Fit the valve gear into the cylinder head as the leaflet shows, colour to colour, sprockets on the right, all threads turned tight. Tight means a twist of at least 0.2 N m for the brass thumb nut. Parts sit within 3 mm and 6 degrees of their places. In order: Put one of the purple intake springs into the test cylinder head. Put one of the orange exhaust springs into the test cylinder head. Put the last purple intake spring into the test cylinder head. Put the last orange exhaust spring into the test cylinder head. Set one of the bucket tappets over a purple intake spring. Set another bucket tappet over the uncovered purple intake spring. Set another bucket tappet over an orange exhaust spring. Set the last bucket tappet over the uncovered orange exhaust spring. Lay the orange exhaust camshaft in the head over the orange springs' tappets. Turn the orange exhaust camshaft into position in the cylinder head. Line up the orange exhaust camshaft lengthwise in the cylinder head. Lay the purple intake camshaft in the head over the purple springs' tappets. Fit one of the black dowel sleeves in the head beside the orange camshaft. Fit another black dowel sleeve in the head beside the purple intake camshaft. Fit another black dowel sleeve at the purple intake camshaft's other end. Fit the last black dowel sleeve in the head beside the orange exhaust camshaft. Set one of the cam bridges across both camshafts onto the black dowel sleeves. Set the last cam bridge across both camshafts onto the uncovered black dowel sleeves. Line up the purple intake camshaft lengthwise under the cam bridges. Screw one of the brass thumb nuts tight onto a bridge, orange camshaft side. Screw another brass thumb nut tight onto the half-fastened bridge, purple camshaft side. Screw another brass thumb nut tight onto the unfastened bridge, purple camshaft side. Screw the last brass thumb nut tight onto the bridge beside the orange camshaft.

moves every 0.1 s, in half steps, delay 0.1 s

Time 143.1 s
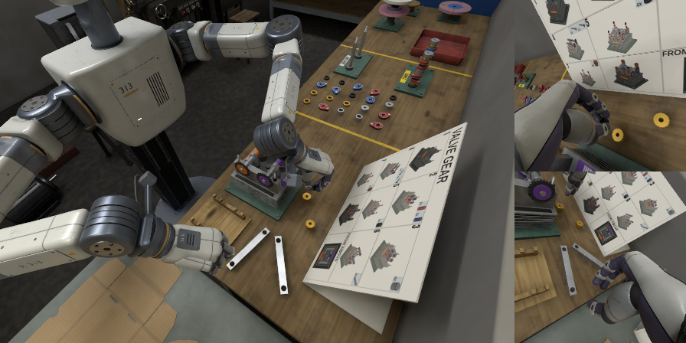C554 R468631291500600500600500505024t515528624i523566625m506567625r490540566l479539560e363593279 L529641341500600499401500487005t515463625i524443626m507443625r490459561l479460555e515582420

L434410521e488440508
L417430525e481428507
L401456530e470418503
L393482532e463418498
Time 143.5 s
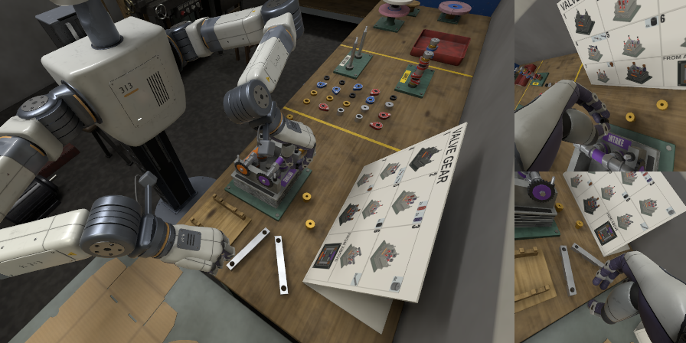C554 R468631291500600499600500505024t515528624i523566625m506567625r490540566l479539560e363593279 L516622345500600499401500487005t515463625i524443626m507443625r490459561l479460555e513569422

L390494534e458424492
L388502535e458436487
L392504535e464458482
L414510529e476480478
